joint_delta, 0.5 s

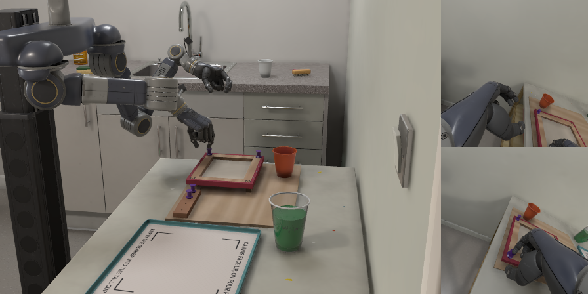R joints -24 83 -99 79 45 -89 119, 401 206 76, 7 16 -99, 99 -16 4, 17, tips 15 24 124, 15 68 125, 6 44 74, -10 40 66, -22 39 60. L joints 78 36 -21 104 76 -96 27, 421 390 229, 36 -75 -56, -91 -42 -1, 42, tips 15 -18 124, 24 -75 126, 6 -75 125, -10 -40 66, -21 -39 59. Torso joints 534. Base. Camera 806 -1499 646, -19 93 -31, 98 19 -2

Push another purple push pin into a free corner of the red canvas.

R502499505499509500491502t500500500i500505502m500500500r500500499l500500500 L499502500498500501501499t500500500i500500500m500499500l500500500 T499 B500500500
